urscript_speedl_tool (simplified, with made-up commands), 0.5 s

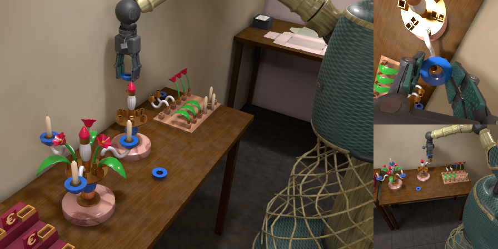R -170 634 1346, 1 100 -5, -94 2 34, 49. Base. Camera 885, 4 53 85, 100 -8 0

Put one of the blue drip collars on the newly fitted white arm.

speedl(in_tool([-0.029, -0.003, 0.070, -0.03, 0.01, 0.00]), a=5)
rq_move(164)
set_base([0.000, 0.000, 0.000])
